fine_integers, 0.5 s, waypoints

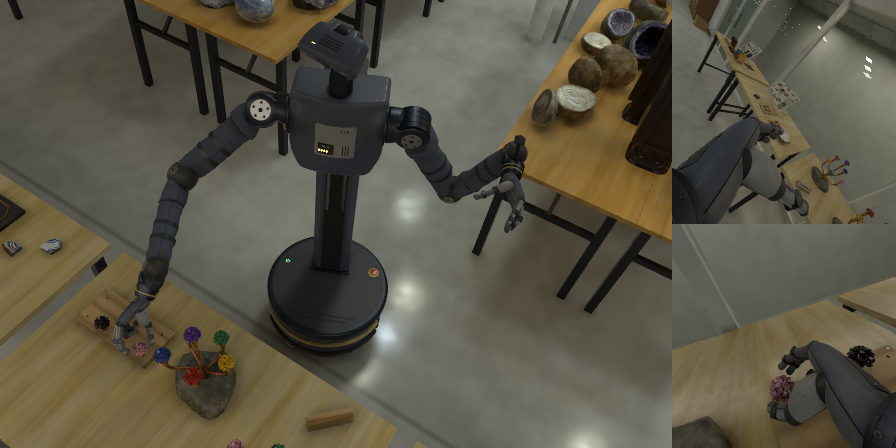R 713 -468 72, 64 38 -67, 51 -86 0, 49, tips 15 15 124, 24 79 125, 6 79 125, -10 40 66, -21 39 59. L 320 465 405, 69 -70 -18, -70 -71 4, 96, tips 15 12 123, 21 -106 124, 4 -106 125, -13 -107 122, -28 -104 102. Base. Camera 1415 115 1618, -62 -4 -78, -13 99 5
71321,-46810,7211,-25908,-7087,-11560,4904,1504,1507,12435,2403,7886,12544,591,7936,12496,-984,4017,6567,-2109,3872,5929,32015,46531,40482,19385,-7618,15879,9600,1503,1196,12309,2111,-10563,12424,400,-10617,12531,-1256,-10691,12154,-2815,-10435,10223,0,0,0

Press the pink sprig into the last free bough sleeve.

71321,-46810,6611,-25939,-7060,-11569,3857,1512,2185,12460,2358,7206,12559,588,7328,12513,-990,4006,6566,-2158,3873,5932,32004,46594,40487,19372,-7616,15888,9600,1501,1195,12310,2111,-10563,12425,400,-10616,12531,-1257,-10691,12154,-2816,-10435,10223,-8,-2,9
